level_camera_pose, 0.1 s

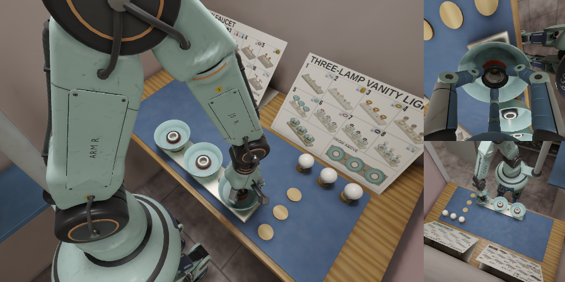R 57 635 262, -1 100 0, -100 -1 2, 44, tips 0 -29 145, 27 16 146, -26 15 146. Base. Camera 743, -4 82 57, 100 4 0
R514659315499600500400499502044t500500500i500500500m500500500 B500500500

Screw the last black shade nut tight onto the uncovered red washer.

R514660315499600500400499502030t500514495i479489491m520490492
